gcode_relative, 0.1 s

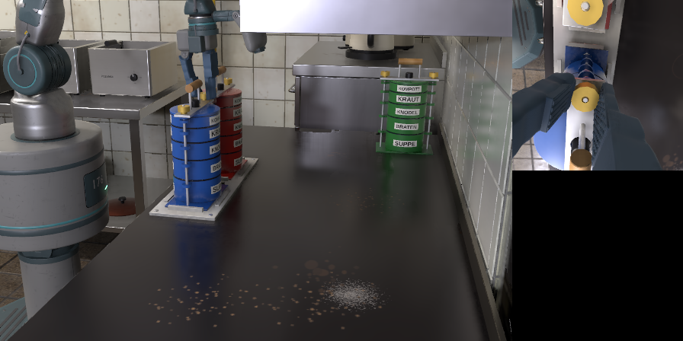R 487 -86 239, 6 -2 -100, 96 -28 7, 23. Base. Camera 770 -1426 505, -12 94 -32, 99 13 0

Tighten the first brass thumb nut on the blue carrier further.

G91 G1 X-2.3 Y-2.9 Z-0.1 A-0.1 B0.0 C-13.1 S13.6
